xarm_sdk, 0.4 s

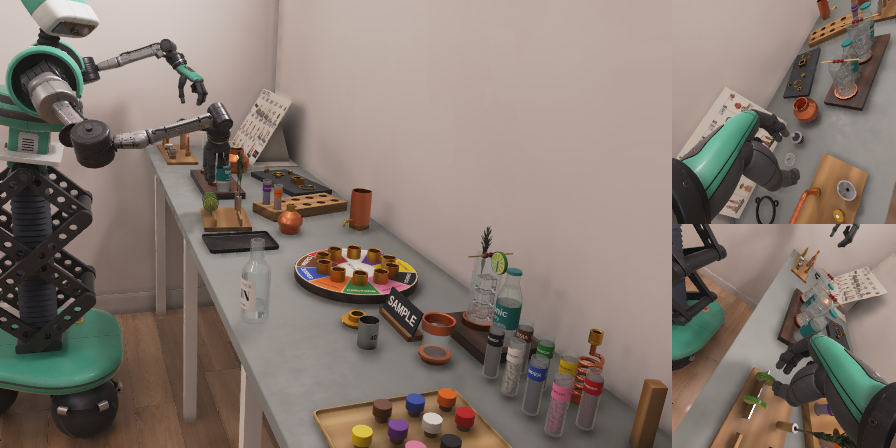R 482 -334 112, 0 0 -100, 8 100 0, 18, tips 16 31 124, 23 64 125, 6 63 125, -10 40 66, -21 39 60. L 520 359 243, 0 -1 -100, -82 57 -1, 52, tips 15 -13 124, 24 -80 125, 6 -80 125, -10 -40 66, -21 -39 59. Base. Camera 177 -2134 568, 35 89 -30, 94 -34 7
right.set_servo_cartesian([481.5, -333.9, 111.7, 180.0, 0.2, 175.1])
right.set_gripper_position(156)
right.move_thumb(15.6, 30.7, 124.3)
right.move_index(23.3, 63.5, 125.0)
right.move_middle(6.1, 63.0, 124.9)
right.move_ring(-9.5, 40.2, 66.1)
right.move_little(-21.5, 39.3, 59.8)
left.set_servo_cartesian([519.9, 359.0, 242.9, -179.5, -0.7, -125.1])
left.set_gripper_position(458)
left.move_thumb(14.6, -13.3, 124.2)
left.move_index(23.8, -80.0, 125.2)
left.move_middle(6.5, -80.0, 125.3)
left.move_ring(-9.8, -40.1, 65.6)
left.move_little(-21.2, -39.0, 59.4)
base.move(0.0, 0.0, 0.0)

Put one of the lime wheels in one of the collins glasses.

right.set_servo_cartesian([481.9, -332.0, 97.3, 180.0, 0.2, 175.1])
right.set_gripper_position(158)
right.move_thumb(15.4, 30.7, 124.3)
right.move_index(23.3, 63.7, 125.1)
right.move_middle(6.1, 62.5, 124.3)
right.move_ring(-9.6, 39.6, 66.0)
right.move_little(-21.3, 39.4, 59.8)
left.set_servo_cartesian([519.7, 359.1, 243.2, -179.5, -0.7, -125.1])
left.set_gripper_position(460)
left.move_thumb(14.7, -13.0, 124.2)
left.move_index(23.7, -80.2, 125.2)
left.move_middle(6.5, -80.1, 125.2)
left.move_ring(-9.9, -40.2, 65.8)
left.move_little(-21.0, -39.6, 58.6)
